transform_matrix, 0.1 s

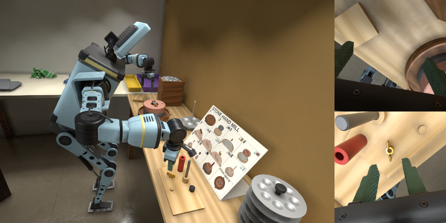R 424 -556 902, 7 13 -99, -49 -86 -15, 37. L 380 311 965, 0 0 -100, 61 -80 0, 110. Base. Camera 230 -1137 1476, 21 87 -45, 98 -18 11
right matrix: 0.867 -0.494 0.074 0.424 -0.499 -0.856 0.133 -0.556 -0.002 -0.152 -0.988 0.902; gripper: 0.037
left matrix: 0.795 0.606 0.003 0.380 0.606 -0.795 0.000 0.311 0.002 0.002 -1.000 0.965; gripper: 0.110
base: 0.000 0.000 0.000

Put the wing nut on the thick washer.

right matrix: 0.864 -0.498 0.074 0.425 -0.503 -0.855 0.128 -0.555 0.000 -0.148 -0.989 0.899
left matrix: 0.796 0.606 0.003 0.380 0.606 -0.796 0.000 0.311 0.002 0.002 -1.000 0.965
